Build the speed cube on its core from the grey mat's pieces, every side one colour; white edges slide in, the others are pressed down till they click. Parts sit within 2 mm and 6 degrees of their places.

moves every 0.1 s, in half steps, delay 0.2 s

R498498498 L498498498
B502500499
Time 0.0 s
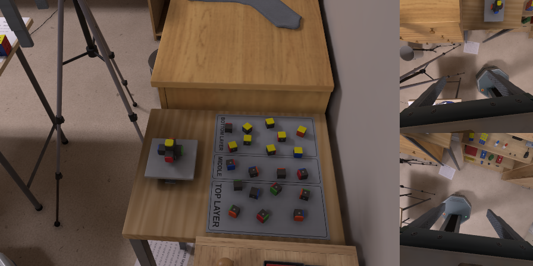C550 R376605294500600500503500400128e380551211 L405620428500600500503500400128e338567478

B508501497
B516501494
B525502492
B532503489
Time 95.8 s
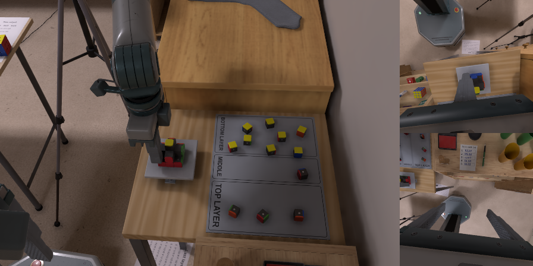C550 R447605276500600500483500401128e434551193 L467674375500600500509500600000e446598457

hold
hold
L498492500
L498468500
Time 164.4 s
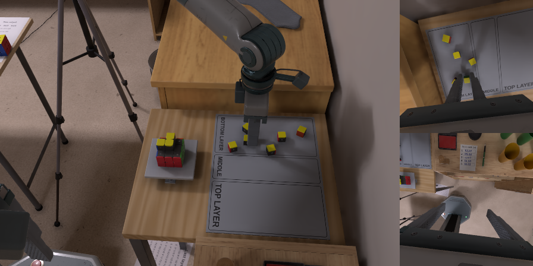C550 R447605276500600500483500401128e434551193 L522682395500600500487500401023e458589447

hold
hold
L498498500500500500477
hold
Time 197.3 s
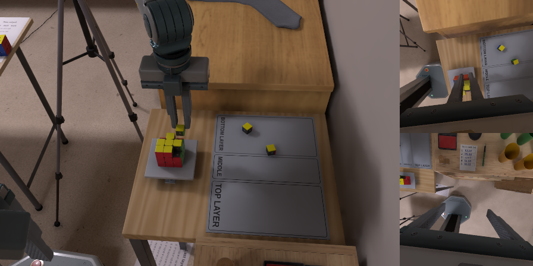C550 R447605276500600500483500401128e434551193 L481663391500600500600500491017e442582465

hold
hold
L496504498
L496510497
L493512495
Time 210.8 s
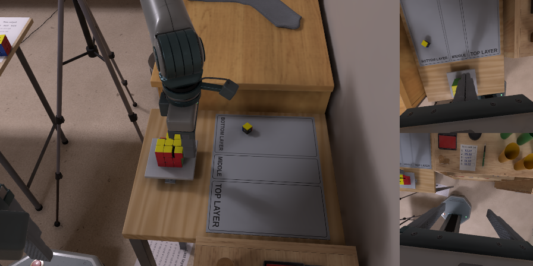C550 R447605276500600500483500401128e434551193 L486667374500600500491500400000e455584452

L494498501
L490498501
L488498499
L488498499
L488498499
hold
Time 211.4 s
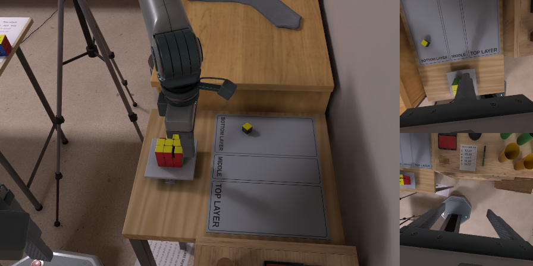C550 R447605276500600500483500401128e434551193 L485667374500600500491500400000e455584452

hold
hold
L500490500
L502482500
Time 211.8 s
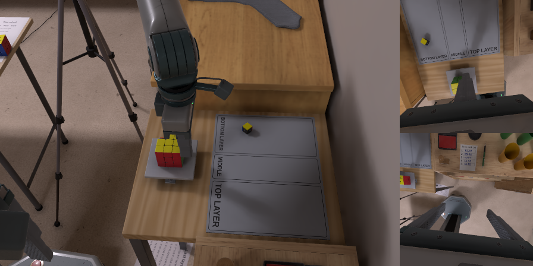C550 R447605276500600500483500401128e434551193 L484667374500600500491500400000e454584453

L502476498
L498478496
L488486497
L478492499
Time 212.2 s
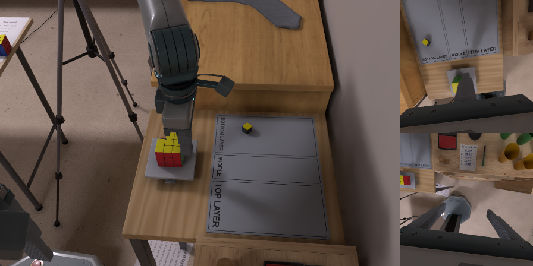C550 R447605276500600500483500401128e434551193 L484665374500600500491500400000e454583453

L476498499
L480502500
L488508499
L494510499
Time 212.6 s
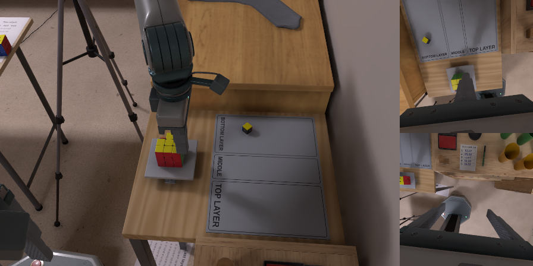C550 R447605276500600500483500401128e434551193 L482664374500600500491500400000e454583453

L496512498
L498512498
hold
hold
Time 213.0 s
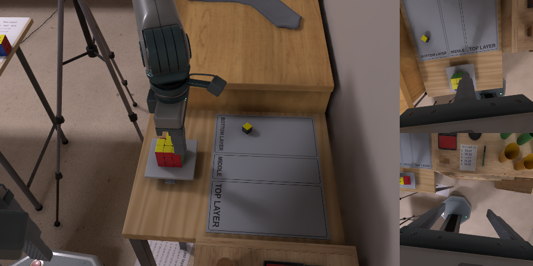C550 R447605276500600500483500401128e434551193 L481665374500600500491500400000e454583454

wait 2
L496502498
L498492500
L502484504500496500500
L511478511500492500500
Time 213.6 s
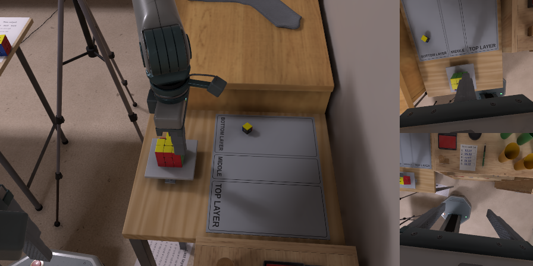C550 R447605276500600500483500401128e434551193 L481665374500600500491500400000e454584453

L534478528500478500500
L560486549500466500526
L592502573500448500500
L616518591500436500500e489498511
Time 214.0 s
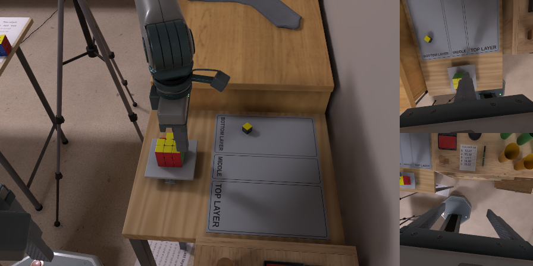C550 R447605276500600500483500401128e434551193 L484662377500600500498500400000e453582455

L631538603500426500500e495506505
L636550608500424498500e503516494
L629558603502428498500e512522482
L614560593502436498500
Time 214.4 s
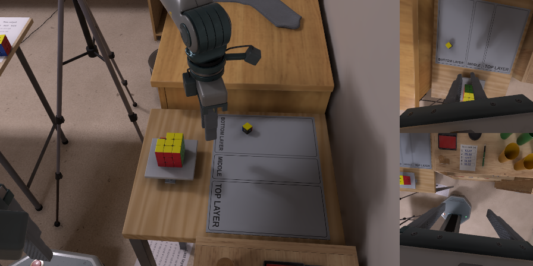C550 R447605276500600500483500401128e434551193 L499665388499600500526500403026e451582457

L589550572502450498500
L563536551502464498500
L536520528
hold
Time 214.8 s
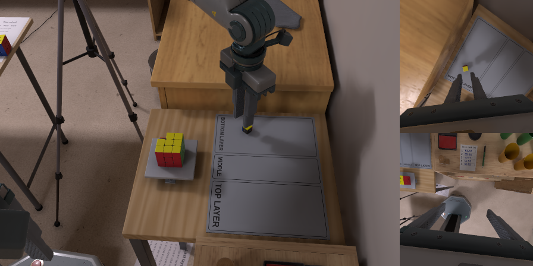C550 R447605276500600500483500401128e434551193 L518674404499600500559501419026e453585454

hold
L498500498500498498500
L498498498
hold
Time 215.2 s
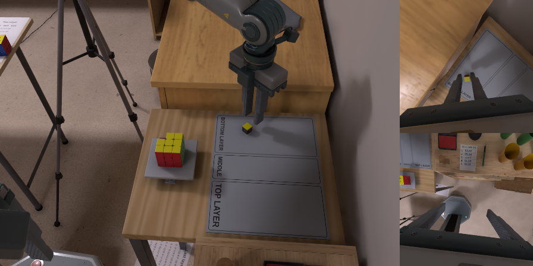C550 R447605276500600500483500401128e434551193 L523677407499600500566500424026e454587453

L498498498
L498508498
L498518498
L498526498
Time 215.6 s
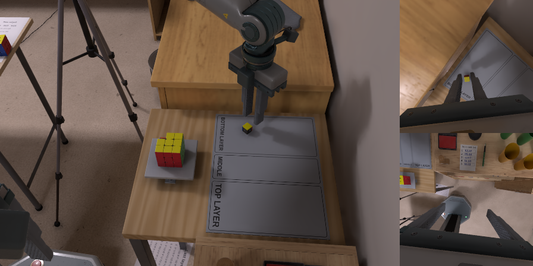C550 R447605276500600500483500401128e434551193 L523677407500600500566500425026e454587453

L498528498
L498526498
L498520498
hold
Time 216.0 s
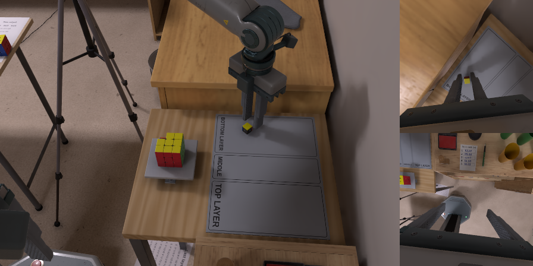C550 R447605276500600500483500401128e434551193 L523681407499600500566500425026e454588452

L498506498
hold
hold
hold
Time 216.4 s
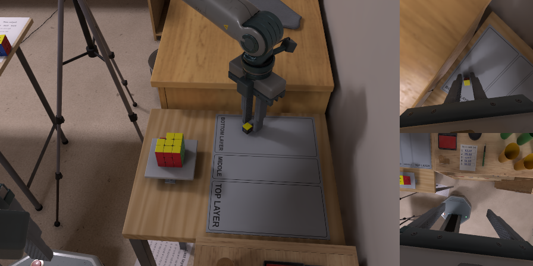C550 R447605276500600500483500401128e434551193 L523683407500600500566500425026e454590451

L498498498500500500486
hold
hold
hold
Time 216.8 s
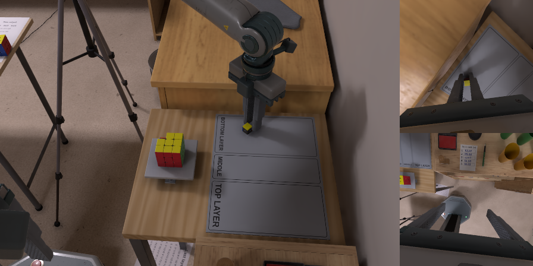C550 R447605276500600500483500401128e434551193 L523684407499600500566500425017e454590451

L496496500500500500492
hold
hold
L498496498
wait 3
L485484496502494498500
L469466490502488498500
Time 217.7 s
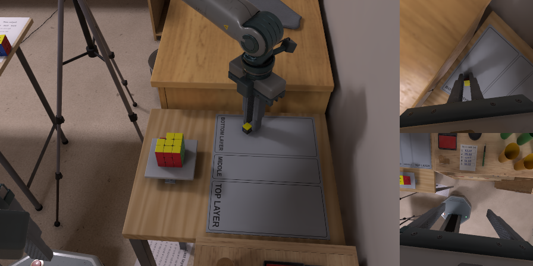C550 R447605276500600500483500401128e434551193 L523683407499600500566500425017e454590451

L435432482500474500500
L402402472500462500500
L371382463500448500500
L348378458500440502500
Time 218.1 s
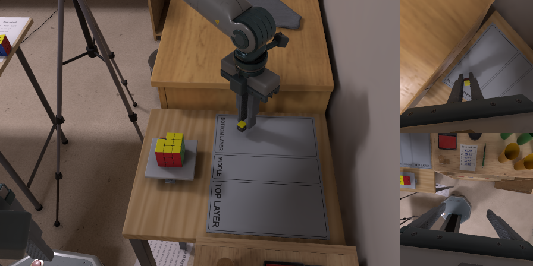C550 R447605276500600500483500401128e434551193 L517678406500600500572500431017e452588454

L333396454498434502500e446460553
L331422452498432504500e453470544
L339454455498434504500e462484533
L354478461500442504500e473492523
